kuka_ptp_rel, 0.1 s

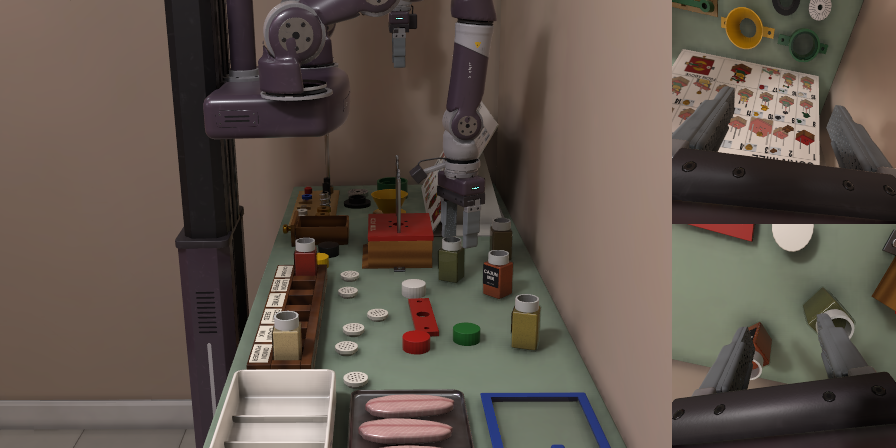R joints -8 63 5 118 -1 -6 -18, 362 -145 114, -1 0 -100, -45 89 0, 64. L joints 54 17 13 110 0 40 -54, 271 479 378, 0 0 -100, 0 100 0, 94. Torso joints 890. Base. Camera 188 -1715 649, -4 95 -31, 100 3 -3

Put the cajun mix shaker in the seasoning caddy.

R: PTP_REL {A1 1.14, A2 0.61, A3 -0.78, A4 -2.11, A5 0.09, A6 2.14, A7 -4.15}
L: PTP_REL {A1 0.11, A2 -0.08, A3 0.01, A4 0.09, A5 0.05, A6 -0.04, A7 -0.15}
